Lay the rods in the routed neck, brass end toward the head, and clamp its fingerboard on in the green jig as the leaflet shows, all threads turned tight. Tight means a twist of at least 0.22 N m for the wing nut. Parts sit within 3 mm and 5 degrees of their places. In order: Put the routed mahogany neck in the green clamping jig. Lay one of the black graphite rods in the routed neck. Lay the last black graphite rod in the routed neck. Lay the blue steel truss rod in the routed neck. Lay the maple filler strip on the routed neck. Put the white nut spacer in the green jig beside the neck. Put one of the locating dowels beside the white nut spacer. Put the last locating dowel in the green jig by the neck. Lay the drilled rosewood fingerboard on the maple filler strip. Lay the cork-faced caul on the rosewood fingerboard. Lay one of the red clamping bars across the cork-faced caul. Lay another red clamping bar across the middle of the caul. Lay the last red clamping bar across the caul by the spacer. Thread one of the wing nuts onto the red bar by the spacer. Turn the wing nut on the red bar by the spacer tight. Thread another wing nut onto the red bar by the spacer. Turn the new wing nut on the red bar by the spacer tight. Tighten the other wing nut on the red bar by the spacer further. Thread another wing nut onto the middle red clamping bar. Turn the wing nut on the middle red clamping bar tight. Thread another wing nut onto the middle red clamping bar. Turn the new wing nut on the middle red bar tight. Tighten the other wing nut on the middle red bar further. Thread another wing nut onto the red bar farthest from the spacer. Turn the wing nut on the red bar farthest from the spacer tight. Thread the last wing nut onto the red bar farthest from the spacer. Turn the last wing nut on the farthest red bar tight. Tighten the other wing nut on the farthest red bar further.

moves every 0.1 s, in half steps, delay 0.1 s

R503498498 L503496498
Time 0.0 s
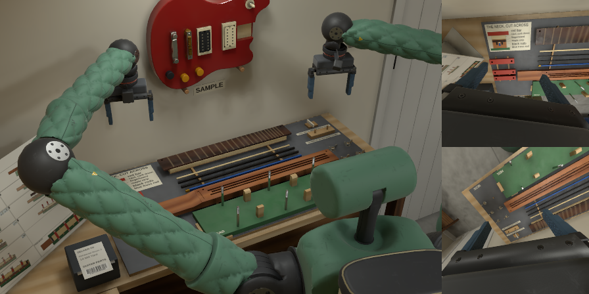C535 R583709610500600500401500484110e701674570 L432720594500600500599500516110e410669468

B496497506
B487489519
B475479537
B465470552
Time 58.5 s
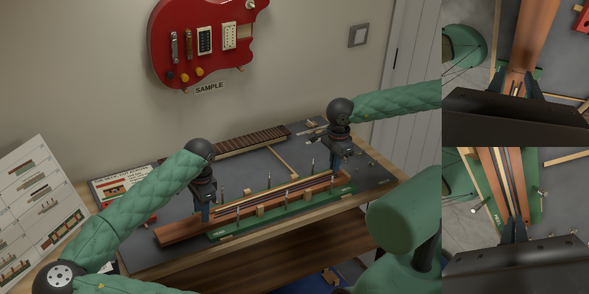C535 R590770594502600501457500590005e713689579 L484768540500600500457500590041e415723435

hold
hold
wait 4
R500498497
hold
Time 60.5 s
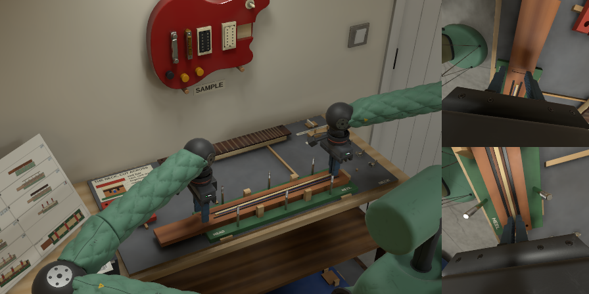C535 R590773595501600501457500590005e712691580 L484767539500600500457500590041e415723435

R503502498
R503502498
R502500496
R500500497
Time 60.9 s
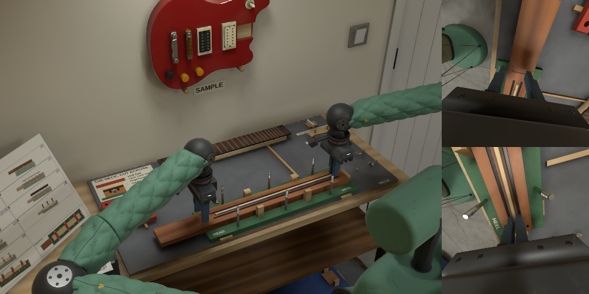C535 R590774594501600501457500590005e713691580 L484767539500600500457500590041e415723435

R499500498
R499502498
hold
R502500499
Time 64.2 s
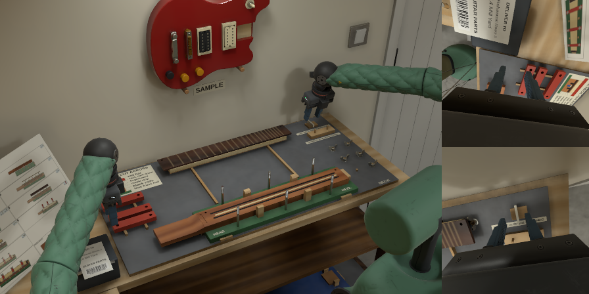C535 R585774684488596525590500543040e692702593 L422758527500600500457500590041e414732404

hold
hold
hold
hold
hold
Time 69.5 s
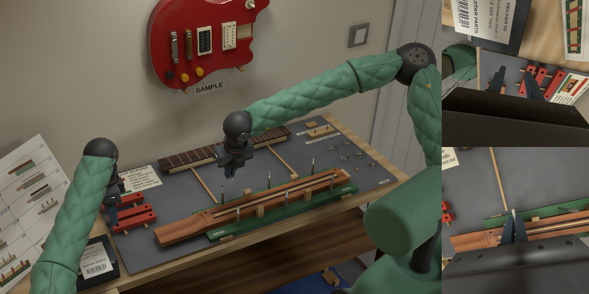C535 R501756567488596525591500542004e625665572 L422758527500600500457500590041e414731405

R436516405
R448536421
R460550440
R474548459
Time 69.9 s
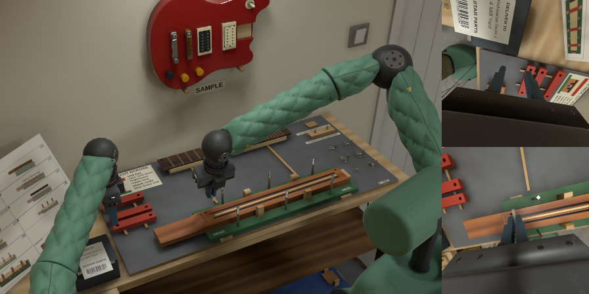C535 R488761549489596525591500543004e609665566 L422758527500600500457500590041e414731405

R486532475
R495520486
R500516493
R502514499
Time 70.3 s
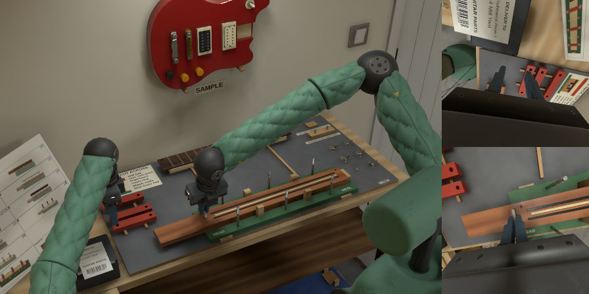C535 R485768545488596525590500543004e604667566 L422758528500600500457500590041e414731405

R503514500
R503508500
hold
hold
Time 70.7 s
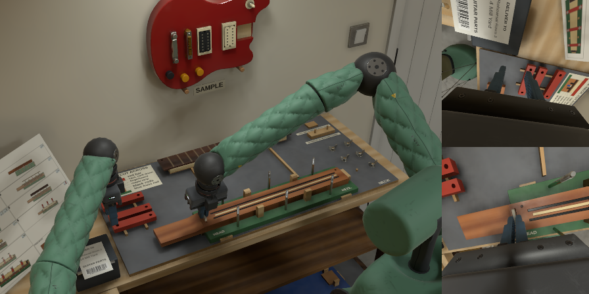C535 R485771545488596525590500543004e603668566 L422758527500600500457500590041e414731405

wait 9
R504504499
R504508499
R504508499
R502506499
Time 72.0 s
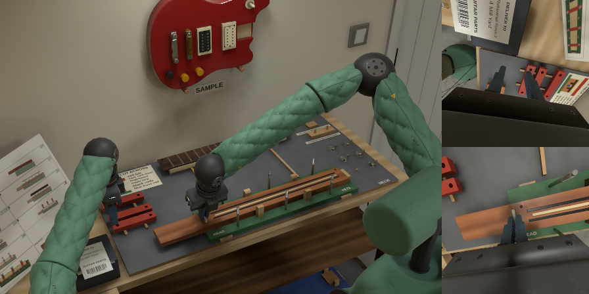C535 R485773545488596525590500543004e603669566 L422758528500600500457500590041e414731405

R502504499
R502502499
hold
hold
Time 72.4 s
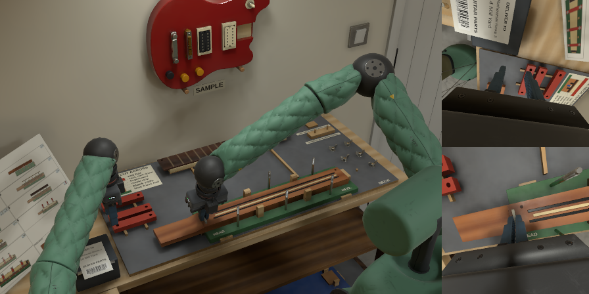C535 R485774545488596525590500543004e603669566 L422758527500600500457500590041e414731405

hold
R502498499500500500514
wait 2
R504498499
R504494499
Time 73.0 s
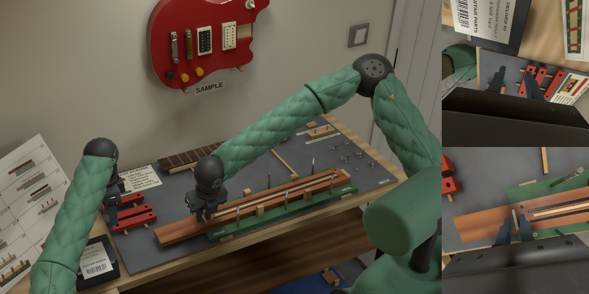C535 R485774545488596525590500543018e602669567 L422758528500600500457500590041e414731405

R504486499
R502480499
R502476499e494500495
R507474502
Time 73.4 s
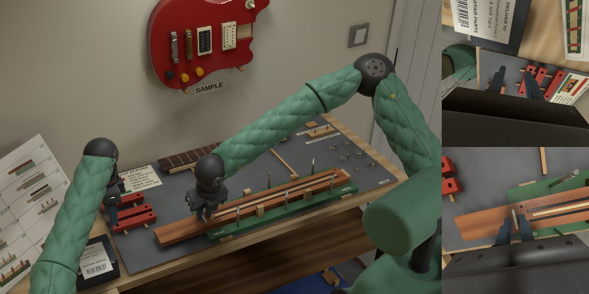C535 R485772545488596525590500543018e603668566 L422758528500600500457500590041e414731405

R513470510500504500500
R524462525500506500500
R536452541497510500500
R552452556496514498500
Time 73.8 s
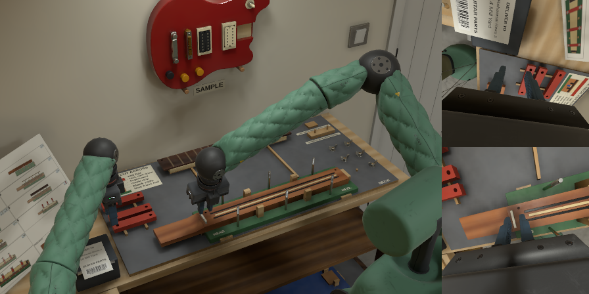C535 R488766548489596525592500540018e610665567 L422758528500600500457500590041e414731405

R565462573496518498500
R574478585494520499500
R580488593493524498500e568512534
R585496596493524498522
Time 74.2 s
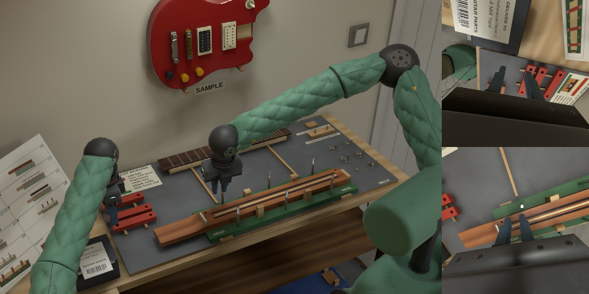C535 R501759564493597522596501528018e626665573 L422758528500600500457500590041e414731405

R585502596494524499500
R585518596494524499500
R585542599493526498500
R585558599493526498500e549542538
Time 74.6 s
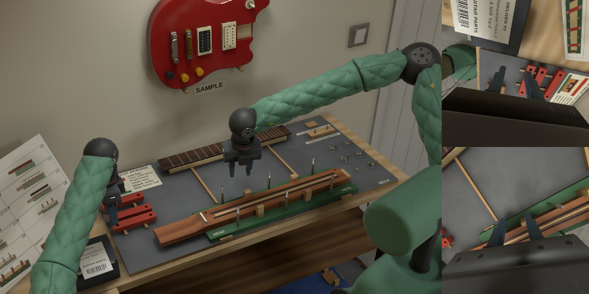C535 R518762584497598519599501511040e642670580 L422758527500600500457500590041e414732405

R583560597494524499500e548542534
R586544598496524501500
R587524595496524501500
R585506596494524499500
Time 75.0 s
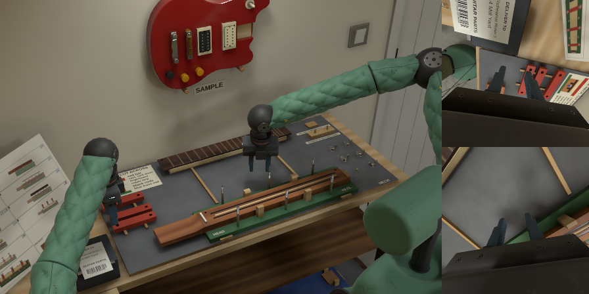C535 R535773604501599514600500493040e656677586 L422758528500600500457500590041e414732405

R584498595494524499500
R585498599494524502500e549530515
R582496596494524502500e556554525
R582496596494524502500e556564528
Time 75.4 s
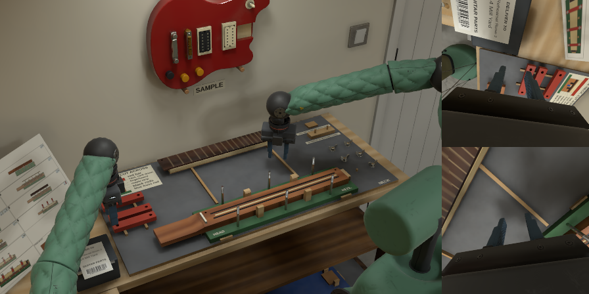C535 R551774625502600509597500476040e670683589 L422758528500600500457500590041e414732405

R586500598494524502500 L503496500
R586498598496524501500
R584498595496524501500
R579496588495524504500e528548517
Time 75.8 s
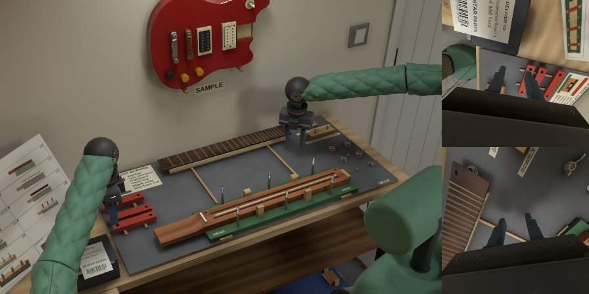C535 R568774645502600504592500460040e682692591 L423758528500600500457500590041e414732405

R576496588495522504500e527556520
R567500575497518502500e516548518
R554498562498516501500
R538498541498512501500
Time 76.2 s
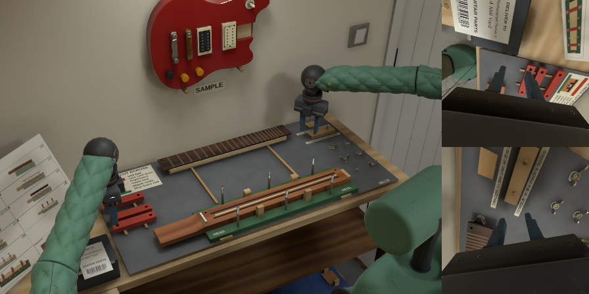C535 R582774662500600501585500447040e689699593 L422758528500600500457500590041e414732405

R524496525
R514496512500504500500
hold
R506498501
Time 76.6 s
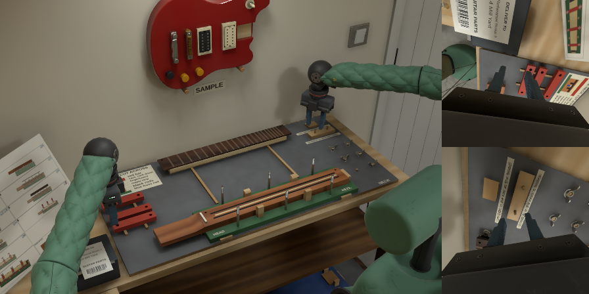C535 R586774667500600500582500443040e689700593 L422758528500600500457500590041e414732404

hold
hold
hold
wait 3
R502506499500500500476
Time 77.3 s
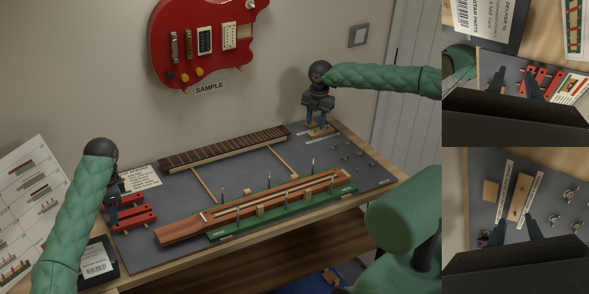C535 R587774667500600500582500443040e689700593 L422758528500600500457500590041e414732405

R502512499
R502518499
R502516499
R503518498
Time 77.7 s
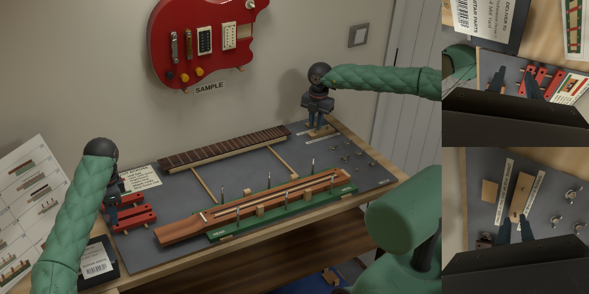C535 R586777667500600500582500443016e689702594 L422758528500600500457500590041e414732405

R503516498
hold
R502502499501498502484
hold
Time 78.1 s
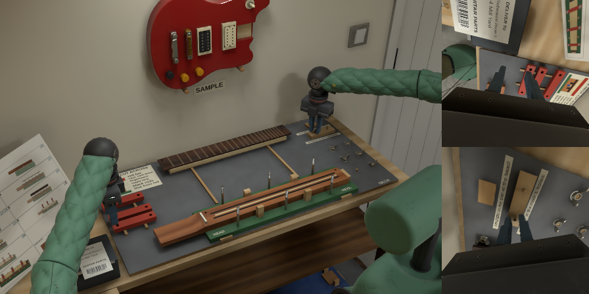C535 R586780667500600500582500443016e689703594 L422758528500600500457500590041e414732405

R504498499500500500500
hold
hold
R502496499
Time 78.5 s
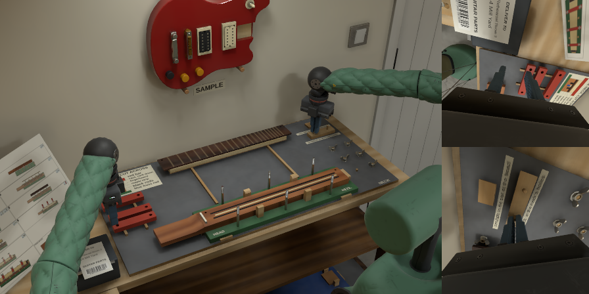C535 R586780667500600500582500443005e689703594 L422758528500600500457500590041e414732404

hold
R502488499
R502480499
R502474499
R503476498
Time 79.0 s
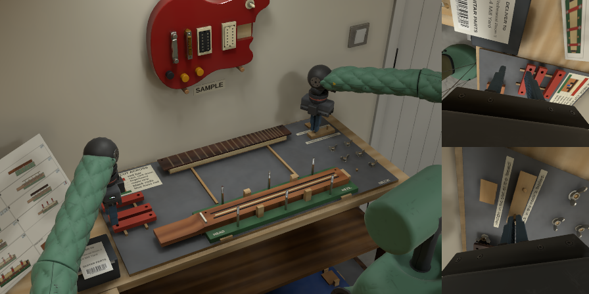C535 R586777667500600500582500443005e689702594 L422758528500600500457500590041e414732405

R500486493500496500500
R492494486500492500500
R478498471500484500500
R465498456500476500500
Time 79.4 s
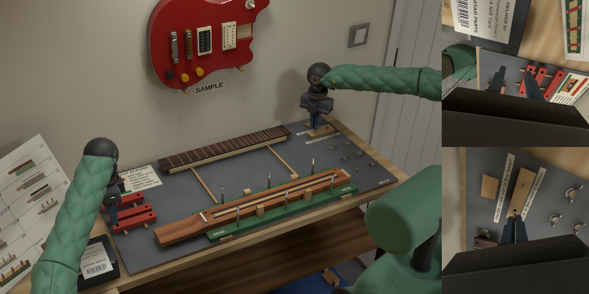C535 R584775664500600500585500448005e689701594 L422758528500600500457500590041e414732405

R449498439500466500500e468498507
R435496421498458501500e460494507
R425496411498450501500e456496508
R421496405500446500500e450500510
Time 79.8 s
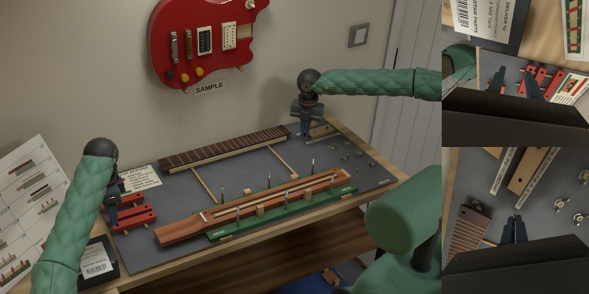C535 R571775649500600500597500475005e684699594 L422758528500600500457500590041e414732404

R421498405500446500500e446502511
R418498401498444501500e438500511
R418498401498444501500
R417496400498444501500
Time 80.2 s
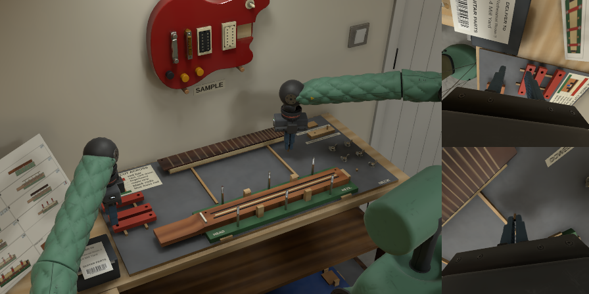C535 R554775629500600500599500514005e675697595 L422758528500600500457500590041e414732405

R417494400500444500500
R417490400500444500500e420500507
R417486400498446501500e418498504
R417480400498444501500e414500502
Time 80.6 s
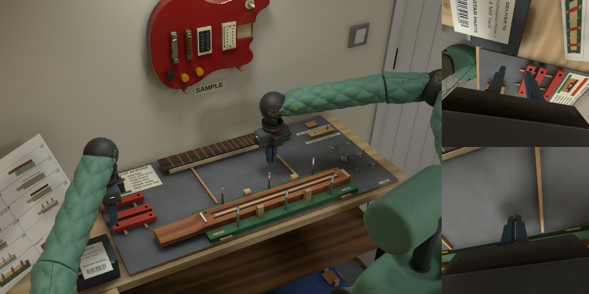C535 R537774609501600500586499551005e661696596 L422758528500600500457500590041e414731405

R417462400500444503500e412494496
R418440401501444502500
R419424403500446500500
R418422401500446500500
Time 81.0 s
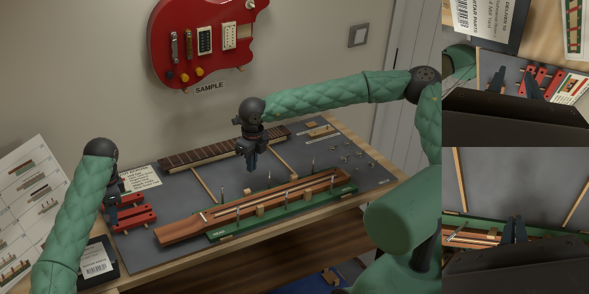C535 R519763589500600500559500580005e645692593 L422758528500600500457500590041e414732405

R417440400498444501500
R417462400498444501500e397500483
R421484405500446500500e396508481
R423494408500448500500e397514480
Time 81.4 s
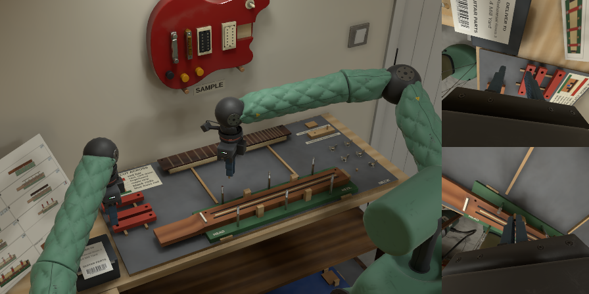C535 R502755568500600500523500597005e627689589 L422758528500600500457500590041e414731405

R434510419498454501500e408526484
R445522431498462501500
R461542449501472502500
R474552465501480502500
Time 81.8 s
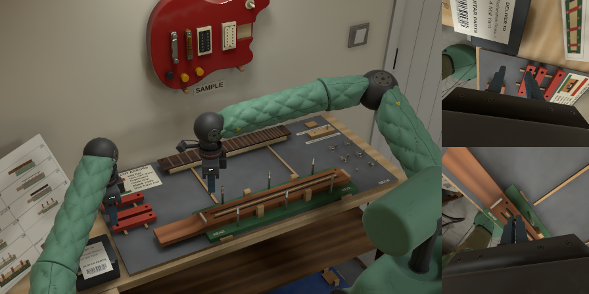C535 R490760554500600500496500600005e612693586 L422758528500600500457500590041e414731405

R487548482
R497530492498496501500
R502516496
R503508498
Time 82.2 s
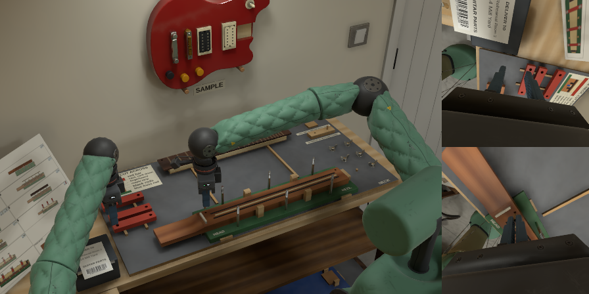C535 R488768552500600500491500600005e609697587 L422758528500600500457500590041e414731405

hold
R503500500
hold
hold
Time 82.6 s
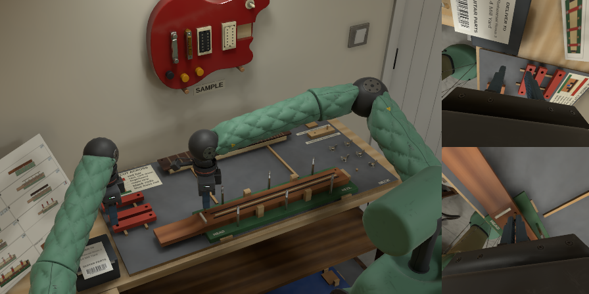C535 R487768552500600500491500600005e609698587 L422758528500600500457500590041e414731405

hold
hold
hold
hold
R503496498
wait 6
R503502500
R503508500
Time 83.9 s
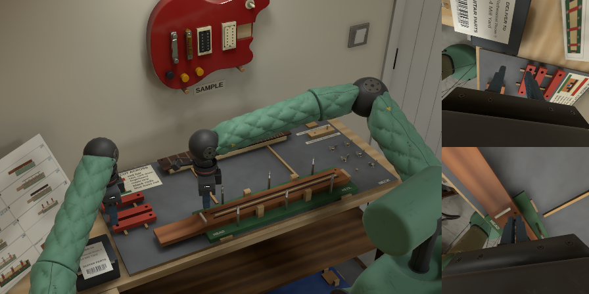C535 R488769552500600500491500600005e609698587 L422758528500600500457500590041e414731405

R504512499
R504512499
R503514500
R502516499
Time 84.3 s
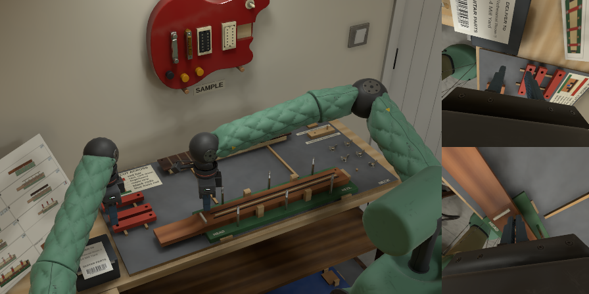C535 R488772552500600500491500600005e609699588 L422758528500600500457500590041e414731405

R502510499
hold
hold
R503496498500500500511
hold
